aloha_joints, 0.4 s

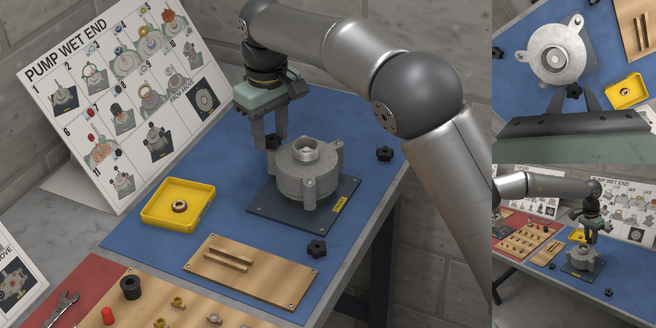R joints 10 33 -23 75 13 74 169, 573 -244 976, 1 0 -100, 37 93 0, 37. Torso joints 405. Camera 71 607 1714, 43 -65 -62, -87 -49 -8
[0.171, 0.569, -0.408, 1.311, 0.223, 1.298, 2.941, 0.34, 0.405]

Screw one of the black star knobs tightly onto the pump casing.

[0.244, 0.558, -0.297, 1.305, 0.162, 1.301, 2.410, 0.34, 0.405]
